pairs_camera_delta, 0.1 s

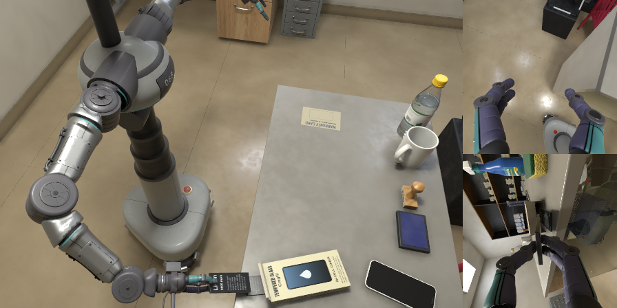R -40 273 729, 96 9 26, -26 60 75, 0, tips 0 -6 95, 8 5 96, -8 5 96. L 113 -489 1176, 58 43 69, 13 79 -60, 60, tips 0 36 96, 8 -35 97, -8 -35 97. Camera 1654, 0 -60 -80

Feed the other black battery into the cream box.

R: position x=+7 y=+5 z=+3 thumb thumb_x=+0 thumb_y=+16 thumb_z=-9 index index_x=+0 index_y=-14 index_z=-7 middle middle_x=+0 middle_y=-14 middle_z=-7 | L: position x=+0 y=+0 z=+0 grip=+1 thumb thumb_x=+0 thumb_y=-1 thumb_z=+0 index index_x=+0 index_y=+0 index_z=+0 middle middle_x=+0 middle_y=+0 middle_z=+0
